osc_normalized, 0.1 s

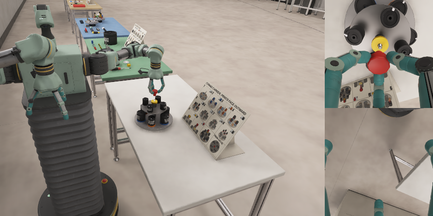R 384 -9 377, 0 0 -100, 0 100 0, 142, tips 0 -82 147, 71 41 147, -71 41 147. L 61 536 217, 0 0 -100, -100 -6 0, 29, tips 0 22 146, 19 -11 146, -20 -11 146. Base. Camera 1247 61 866, -78 35 -52, 38 92 5

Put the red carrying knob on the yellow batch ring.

[0.000, 0.000, 0.000, 0.000, 0.000, 0.000, -1.00, 0.000, 0.000, 0.000, 0.000, 0.000, 0.000, 0.000, 0.000, 0.000, 0.000, 0.000, 0.000, 0.000, 0.000, 0.000, 0.81, 0.000, 0.000, 0.000, 0.000, 0.000, 0.000, 0.000, 0.000, 0.000, -0.002, -0.002, 0.000]
